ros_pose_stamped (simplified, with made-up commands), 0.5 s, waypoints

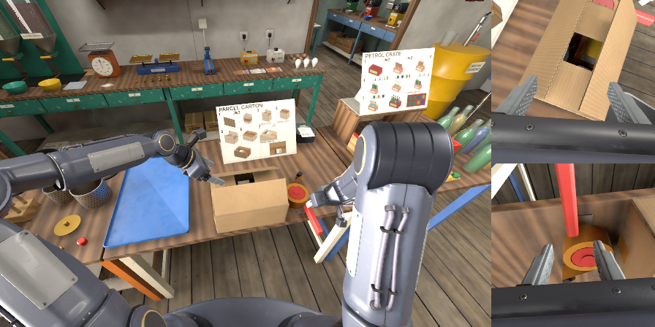R 490 -273 938, 39 8 -92, -19 98 0, 50. L 516 106 1086, 28 -54 -79, -88 -47 1, 90. Base. Head 0 45. Camera 54 1 1594, 71 0 -71, 0 -100 0
right_pose: {position: {x: 0.4896, y: -0.2726, z: 0.9378}, orientation: {x: -0.095, y: 0.975, z: 0.020, w: 0.200}}
right_gripper: {position: 0.0500}
left_pose: {position: {x: 0.5160, y: 0.1064, z: 1.0862}, orientation: {x: 0.813, y: -0.486, z: 0.273, w: 0.170}}
left_gripper: {position: 0.0899}
base: {forward: 0.0000, left: 0.0000, turn_left: 0.000}
head: {pan: 0.000, tilt: 0.785}

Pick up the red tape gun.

right_pose: {position: {x: 0.5059, y: -0.2703, z: 0.8381}, orientation: {x: -0.095, y: 0.975, z: 0.020, w: 0.200}}
left_pose: {position: {x: 0.5168, y: 0.1061, z: 1.0857}, orientation: {x: 0.813, y: -0.485, z: 0.273, w: 0.170}}
base: {forward: -0.0001, left: 0.0000, turn_left: 0.000}
